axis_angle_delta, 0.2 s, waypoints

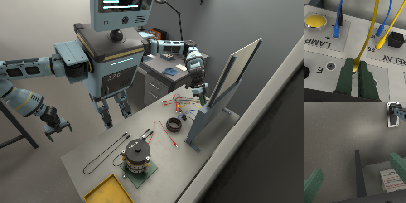R 29 -447 716, -1 2 -100, 0 100 2, 110. L 596 295 985, 56 0 -83, 0 100 -1, 10. Base. Camera 809 -444 1563, -50 56 -66, 69 72 9

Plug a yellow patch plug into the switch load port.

right position: 0.0 0.0 0.0
left position: 0.2 0.0 0.0; rotation: 0.26 -0.87 0.42 0.4; gripper: 0.0
base: 0.0 0.0 0.0
